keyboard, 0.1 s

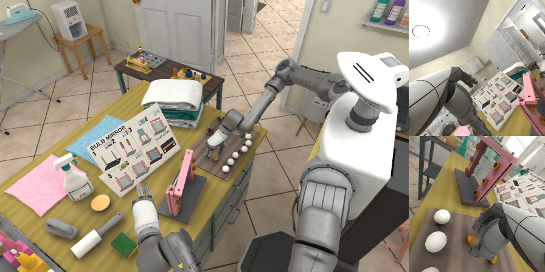R 51 1075 882, 0 100 0, -87 0 -50, 36, tips 14 24 134, 26 76 136, 7 77 135, -11 43 71. L -191 788 439, -23 77 60, 28 64 -71, 104, tips 9 10 133, 26 -112 135, 6 -113 135, -11 -43 71. Base. Camera 1120, 0 72 69, 100 1 0

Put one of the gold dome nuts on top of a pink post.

R> f6 x9 index 0 -2 0 middle 0 -1 0
